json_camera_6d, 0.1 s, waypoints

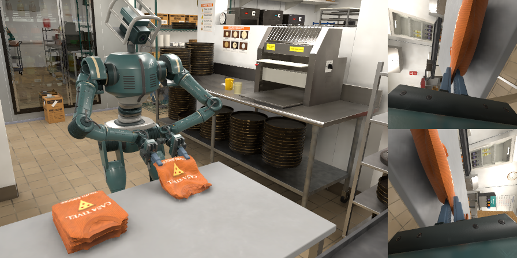R -153 160 1370, 53 56 -64, 20 -81 -55, 7. L -34 139 1450, 53 57 -63, -20 80 56, 7. Base. Camera 675, 2 -95 -32
{"right": {"position": [-0.153, 0.160, 1.370], "rotation": [0.827, -0.161, 0.539, 0.202, -0.810, -0.551], "gripper": 0.007}, "left": {"position": [-0.034, 0.139, 1.450], "rotation": [-0.827, 0.168, -0.537, -0.201, 0.804, 0.560], "gripper": 0.007}, "base": [0.000, 0.000, 0.000]}

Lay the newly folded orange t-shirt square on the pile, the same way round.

{"right": {"position": [-0.141, 0.141, 1.345], "rotation": [0.827, -0.156, 0.540, 0.200, -0.816, -0.542], "gripper": 0.004}, "left": {"position": [-0.021, 0.121, 1.426], "rotation": [-0.827, 0.163, -0.538, -0.243, 0.759, 0.604], "gripper": 0.005}, "base": [0.000, 0.000, 0.000]}
